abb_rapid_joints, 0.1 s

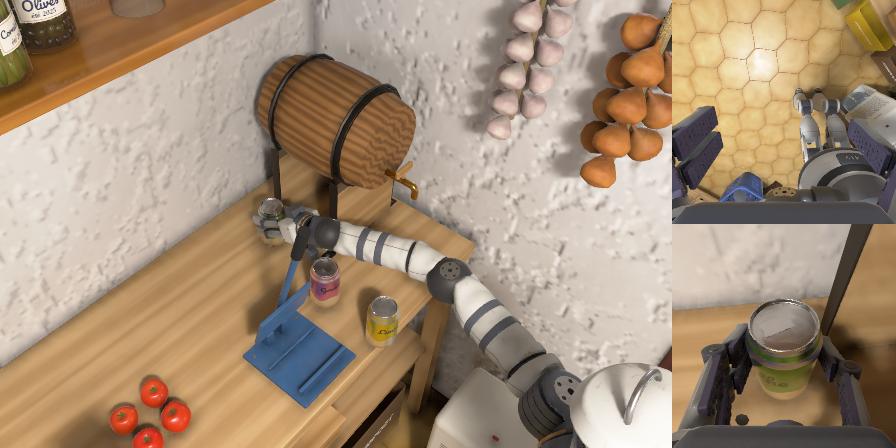R joints 123 69 65 42 -120 -33 50, 507 -798 79, 53 -71 -47, -80 -60 0, 64. L joints 170 38 69 84 -45 -113 47, 344 220 288, 0 0 -100, 0 -100 0, 120. Torso joints 396. Camera 462 246 1137, -7 -69 -72, -100 8 2
T_ROB_R: MoveAbsJ [122.7,68.8,64.6,41.8,-119.6,-33.1,49.7], vmax, fine, tool0;
T_ROB_R: g_MoveTo 64.1;
T_ROB_L: MoveAbsJ [169.7,38.3,69.0,84.2,-45.3,-113.2,46.5], vmax, fine, tool0;
T_ROB_L: g_MoveTo 120.0;
Set_torso [395.9];

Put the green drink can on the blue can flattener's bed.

T_ROB_R: MoveAbsJ [122.9,68.9,64.7,41.8,-119.6,-33.2,49.5], vmax, fine, tool0;
T_ROB_R: g_MoveTo 62.0;
